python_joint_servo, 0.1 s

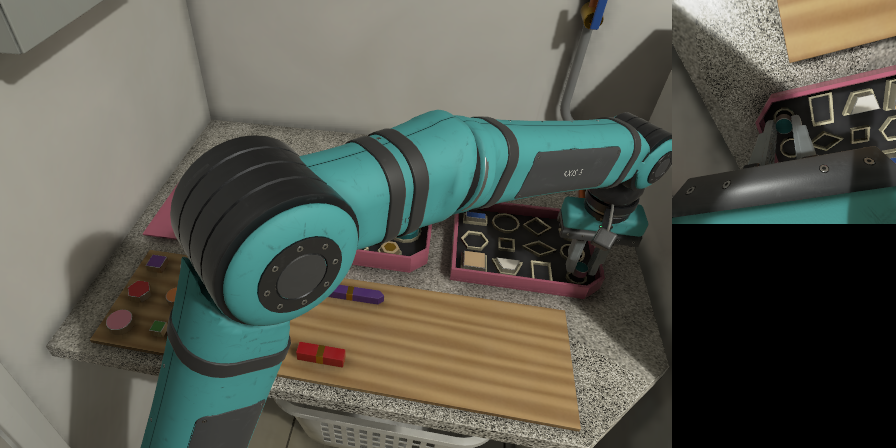R joints 51 18 91 0 71 -45, 538 -594 43, 0 0 -100, 10 99 0, 22. Camera -86 -274 678, 73 10 -68, 11 -99 -2
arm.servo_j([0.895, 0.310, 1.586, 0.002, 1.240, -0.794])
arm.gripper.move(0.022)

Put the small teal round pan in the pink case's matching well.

arm.servo_j([0.896, 0.312, 1.601, 0.002, 1.222, -0.794])
arm.gripper.move(0.015)
